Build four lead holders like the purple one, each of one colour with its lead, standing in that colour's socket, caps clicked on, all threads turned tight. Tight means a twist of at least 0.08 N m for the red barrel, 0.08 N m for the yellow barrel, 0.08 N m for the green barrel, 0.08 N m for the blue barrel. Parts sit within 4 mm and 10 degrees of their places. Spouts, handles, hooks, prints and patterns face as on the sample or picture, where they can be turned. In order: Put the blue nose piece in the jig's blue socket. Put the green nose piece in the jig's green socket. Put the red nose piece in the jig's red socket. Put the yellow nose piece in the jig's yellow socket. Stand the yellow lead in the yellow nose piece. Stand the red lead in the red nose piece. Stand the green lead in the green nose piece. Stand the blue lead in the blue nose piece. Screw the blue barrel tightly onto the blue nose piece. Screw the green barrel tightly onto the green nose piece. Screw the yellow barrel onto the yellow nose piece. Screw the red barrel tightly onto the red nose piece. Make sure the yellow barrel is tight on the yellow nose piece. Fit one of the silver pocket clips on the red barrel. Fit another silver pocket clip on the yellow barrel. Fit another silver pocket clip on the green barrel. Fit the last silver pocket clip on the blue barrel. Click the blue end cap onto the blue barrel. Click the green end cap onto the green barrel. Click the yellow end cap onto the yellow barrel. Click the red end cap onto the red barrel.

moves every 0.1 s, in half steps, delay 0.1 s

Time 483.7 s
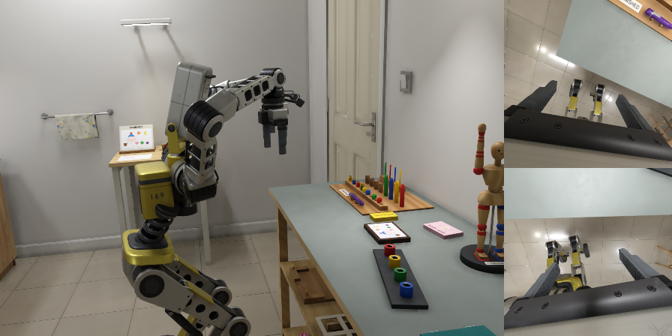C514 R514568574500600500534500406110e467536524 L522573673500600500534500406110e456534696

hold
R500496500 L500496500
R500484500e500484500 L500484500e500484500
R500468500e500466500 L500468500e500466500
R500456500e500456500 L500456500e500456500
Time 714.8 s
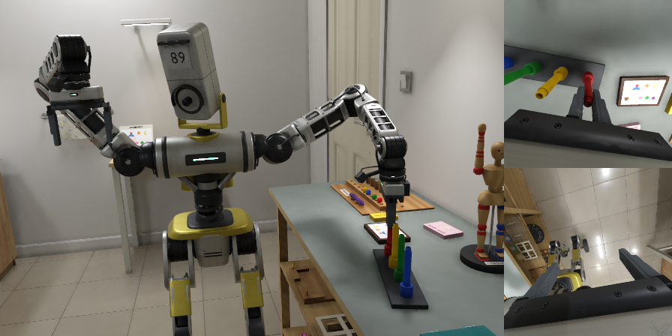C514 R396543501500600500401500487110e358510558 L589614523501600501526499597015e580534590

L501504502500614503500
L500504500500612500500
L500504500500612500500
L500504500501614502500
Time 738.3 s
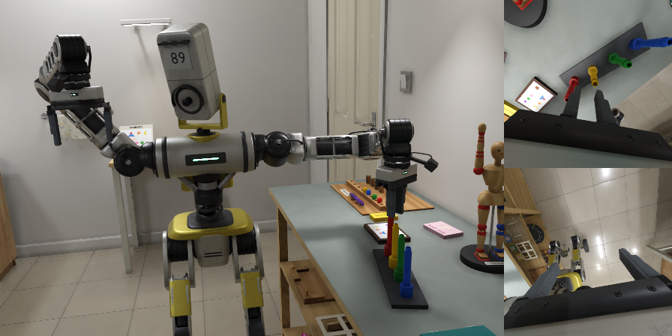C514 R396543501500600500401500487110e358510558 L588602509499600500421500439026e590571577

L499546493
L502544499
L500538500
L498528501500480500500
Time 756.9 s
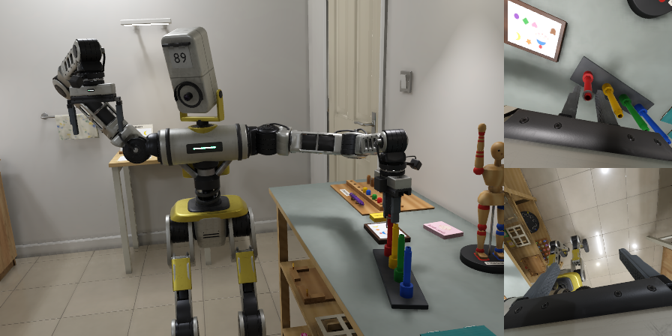C514 R391543541500600500401500487110e352510598 L590610524500600500523500403029e581571594

hold
hold
L500480503
L502462512
L508464545500498500500
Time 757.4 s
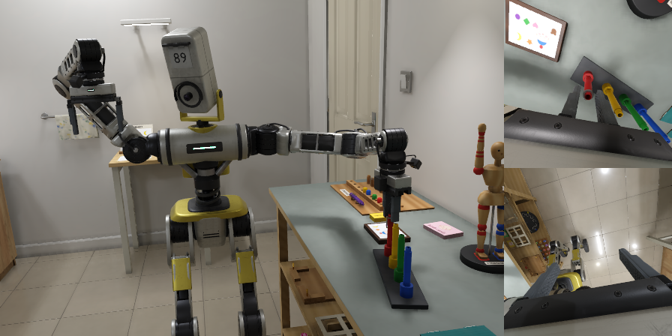C514 R391543541500600500401500487110e352510598 L590608524500600500523500403029e581571593

L516480580501496502500
L521492602501494502500
L521502607500494500500
L522506609500496500500
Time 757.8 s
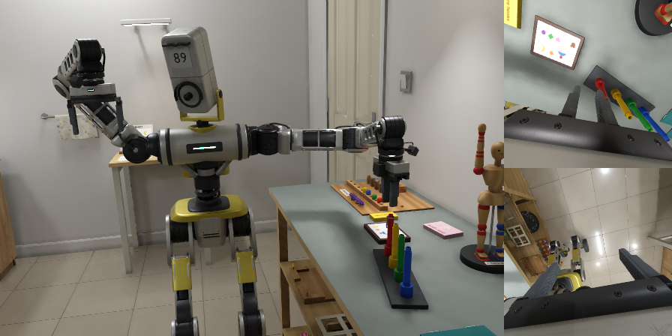C514 R391543541500600500401500487110e352510598 L593603539500600500525500403029e584568607

L522508609501496502500e494482609
L522508609501496502500e485486605
L522506609500496500500e476486603
L522506609500494500500e469482595
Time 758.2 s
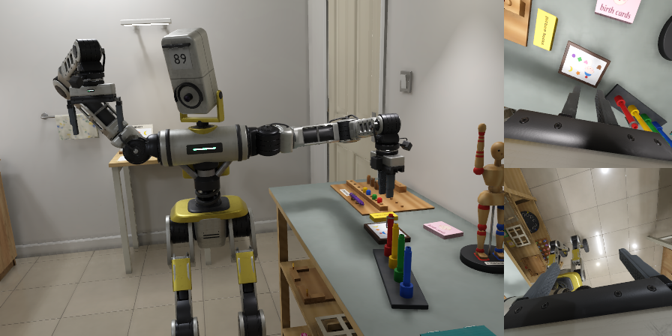C514 R391543541500600500401500487110e352510598 L597605562500600500528500404029e583565632

L520508610e463482590
L522508609501496502500e457490587
L522508609500494500500
L522508609500494500500
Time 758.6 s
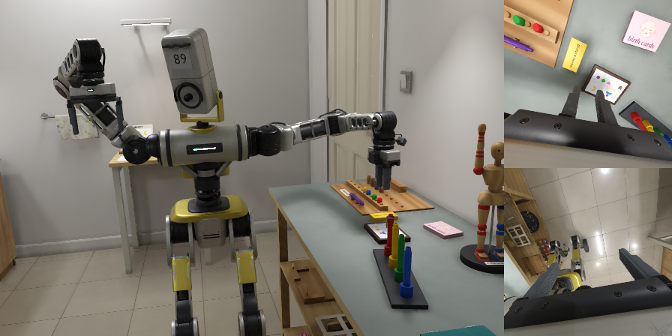C514 R391543541500600500401500487110e353510598 L602606586500600500532500405029e575561652

L522506609
L522506609503496500500e452498555
L522508609503494500500e453504549
L522508609500494500500e453504544
